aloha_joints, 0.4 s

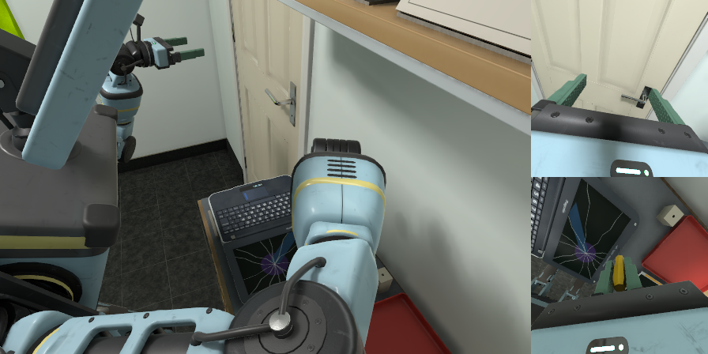R joints 140 32 -110 98 -71 80 13, 513 -150 155, 0 2 -100, 74 -67 -1, 19. L joints 35 46 50 143 -134 83 16, 409 506 355, 97 24 -7, 24 -97 -2, 110. Torso joints 409. Base. Camera 290 -484 663, 24 72 -65, 94 -35 -3
[0.605, 0.796, 0.867, 2.494, -2.345, 1.446, 0.286, 1.00, 2.438, 0.563, -1.911, 1.708, -1.236, 1.402, 0.225, 0.17, 0.409, 0.000, 0.000, 0.000]

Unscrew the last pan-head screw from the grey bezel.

[0.604, 0.795, 0.867, 2.494, -2.345, 1.445, 0.285, 1.00, 2.451, 0.482, -1.999, 1.532, -1.175, 1.357, 1.001, 0.00, 0.410, 0.000, 0.000, 0.000]
